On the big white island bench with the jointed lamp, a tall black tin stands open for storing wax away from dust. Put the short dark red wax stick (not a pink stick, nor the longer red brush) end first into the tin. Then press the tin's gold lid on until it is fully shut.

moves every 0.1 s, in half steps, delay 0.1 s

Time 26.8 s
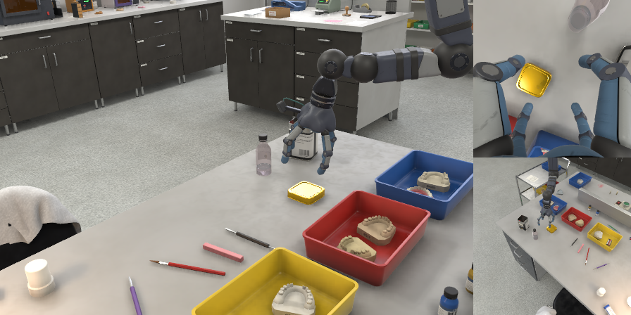C524 R541627530478597505583516554115t500434646i565500647m500566647r434500647e621562516

R494530448500464490500
R495526454499474494500
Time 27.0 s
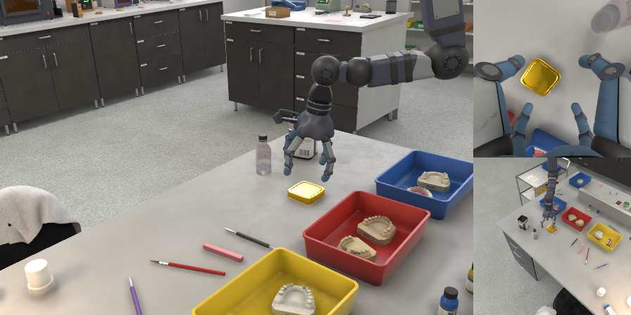C524 R540632523484599502572511569115t500434646i565500647m500566647r434500647e617563518

R498516472500486498500
R496506488
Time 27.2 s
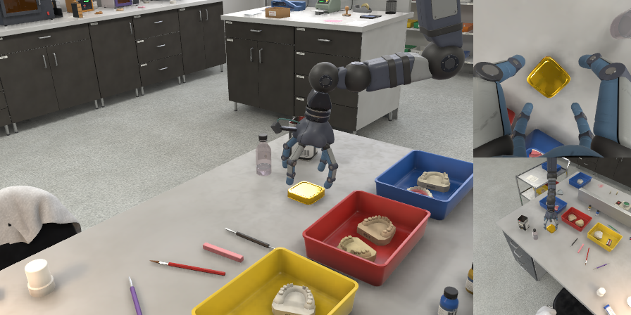C524 R540633520485599501568510573115t500434646i565500647m500566647r434500647e616563519

hold
R500500498498500500500
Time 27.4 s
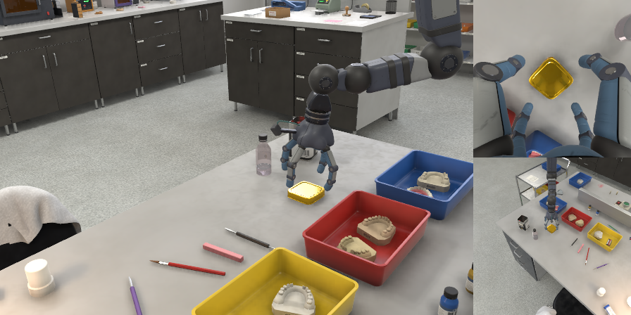C524 R540634519485599501567510573115t500434646i565500647m500566647r434500647e616563520

hold
R500500500500500500500
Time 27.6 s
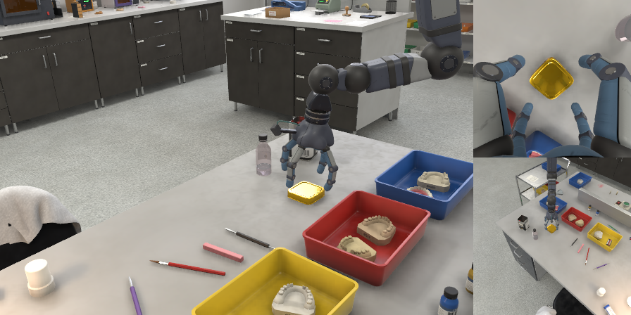C524 R540634519484599500567511573115t500434646i565500647m500566647r434500647e616563519

hold
hold
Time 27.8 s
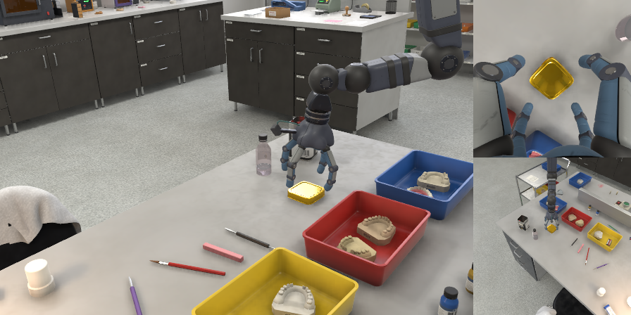C524 R540634519484599500567510573115t500434646i565500647m500566647r434500647e616563519

R500512500501500492500t500506500i498500500m500498500r502500500
R500526500500500486500t500510500i495500500m500495500r505500500
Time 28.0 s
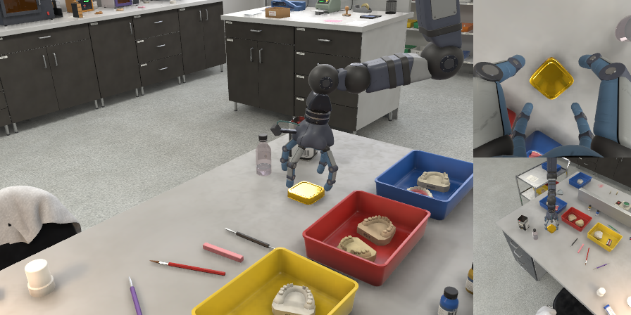C524 R540635519487599500567509573114t500435646i565500647m500565647r434500647e614564519

R498530500499500482500t500512500i492500500m500491500r509500500
R500532500499500482500t500509500i489500500m500489500r511500500
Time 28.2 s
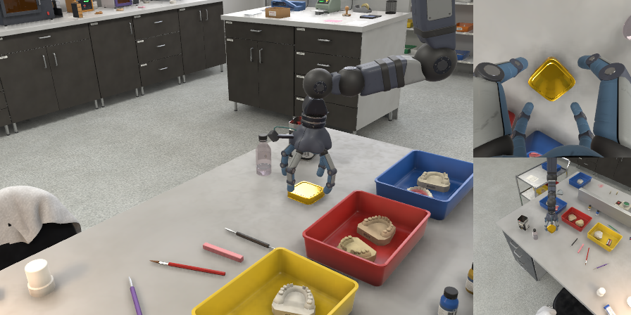C524 R540638519491600500568506573105t500441646i562500647m500563647r437500647e612564519

R498532498500500488500i488500500m500488500r512500500
R500530500501500492500t500503500i488500500m500488500r512500500
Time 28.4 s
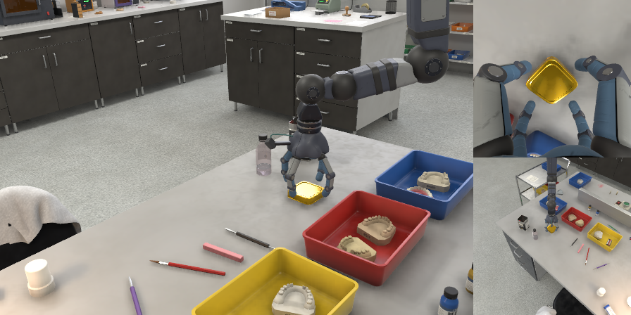C524 R540641519498600500568502573093t500447646i556500647m500556647r444500647e608565519

R500518500t500503500i488500500m500488500r512500500
Rt500506500i489500500m500489500r511500500
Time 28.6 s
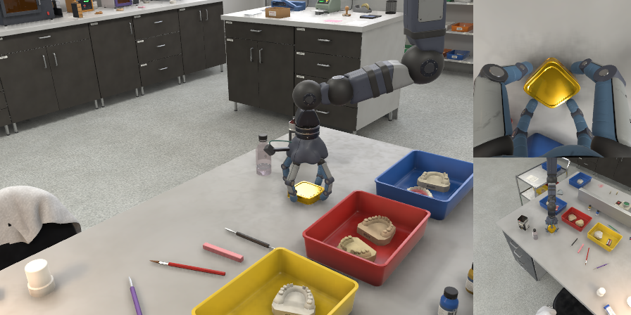C524 R540644519500600500568500573085t500448646i549500647m500549647r451500647e605565519

Rt500508500i500501500m500499500r500501500
Rt500503500i499501500m500499500r501501500
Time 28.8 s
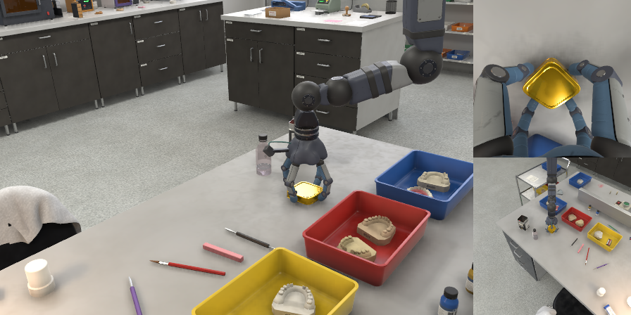C524 R540644519500600500568500573079t500451647i547499647m500546647r453499647e604565519

Rt500510498i483501496m500483496r517501496
Rt500519495i466499490m500465489r534499490
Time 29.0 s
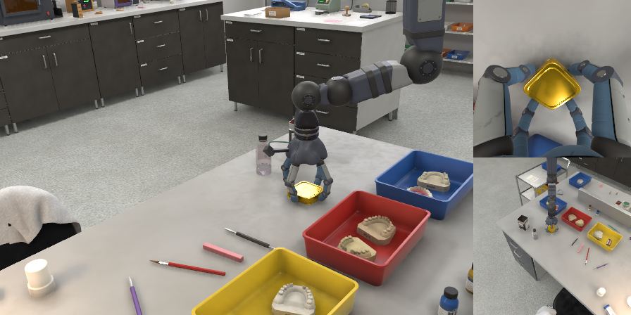C524 R540644519500600500568500573077t500453647i546500647m500546647r454500647e605565519

R500496502500502500500t500528491i456499482m500455481r544499482
R502472510500506500500i458500483m500457482r542500483
R503444520500514500500m500459483r542501483
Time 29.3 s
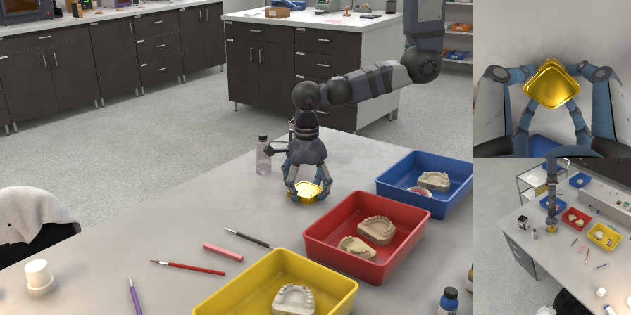C524 R540644519500600500568500573075t500453646i545499647m500544646r454499646e605565519

R504426540500530500500
R505420560500546500500
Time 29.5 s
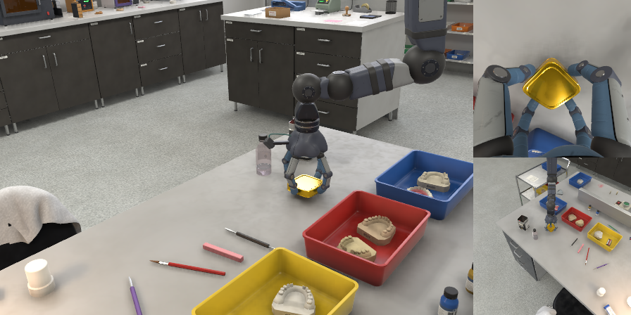C524 R540638521500600500572500570075t500453646i545499646m500544646r454499646e606565519

R507426572500554500500
R508434576500558498500
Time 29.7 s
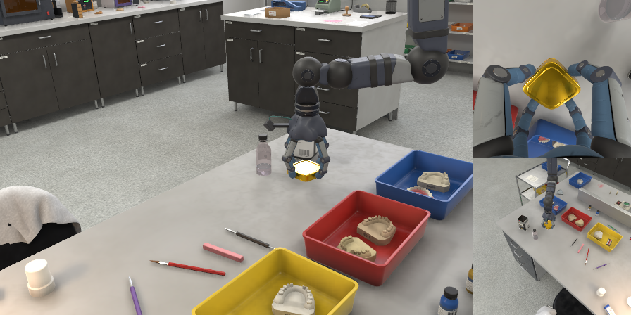C524 R541629527500600500582500557075t500454646i545499646m500544646r455499646e607565517

R508440578500560498500
R506446580502560500500
